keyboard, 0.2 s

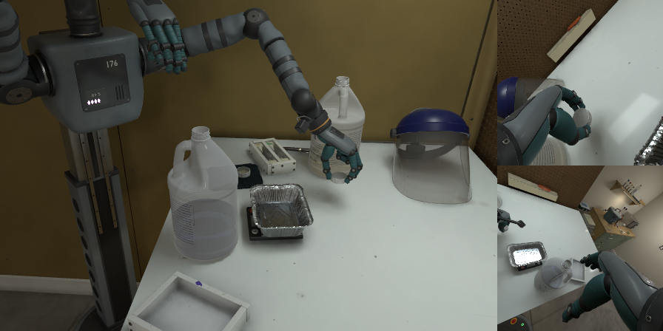R -170 223 857, 0 100 0, 66 0 -75, 96, tips 15 -12 123, 21 106 124, 4 106 125, -13 107 122, -28 104 102. L 245 555 957, 5 100 -2, -95 5 32, 34, tips 16 -22 124, 23 -69 125, 5 -72 125, -10 -43 56, -22 -42 51. Camera 643, 0 48 88, 100 -1 0

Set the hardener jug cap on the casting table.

L> d13 f9 s1 i1 e2 j2 x15
